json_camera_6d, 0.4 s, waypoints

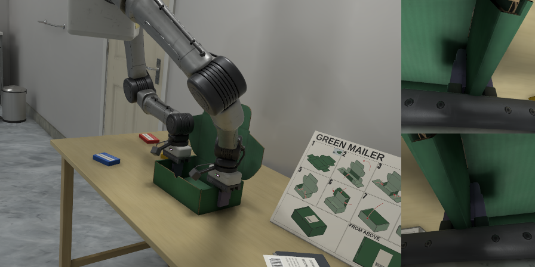R 61 202 1211, -11 96 27, -60 -28 74, 10. L -89 133 1392, -12 95 28, -60 -29 74, 9. Base. Camera 542, 11 -96 -27
{"right": {"position": [0.061, 0.202, 1.211], "rotation": [-0.789, 0.085, -0.608, -0.605, -0.283, 0.745], "gripper": 0.010}, "left": {"position": [-0.089, 0.133, 1.392], "rotation": [-0.788, 0.079, -0.611, -0.604, -0.289, 0.743], "gripper": 0.009}, "base": [0.000, 0.000, 0.000]}

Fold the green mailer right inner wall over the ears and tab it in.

{"right": {"position": [0.058, 0.214, 1.215], "rotation": [-0.788, 0.075, -0.611, -0.604, -0.286, 0.744], "gripper": 0.007}, "left": {"position": [-0.092, 0.146, 1.397], "rotation": [-0.784, 0.080, -0.616, -0.610, -0.284, 0.739], "gripper": 0.007}, "base": [0.000, 0.000, 0.000]}
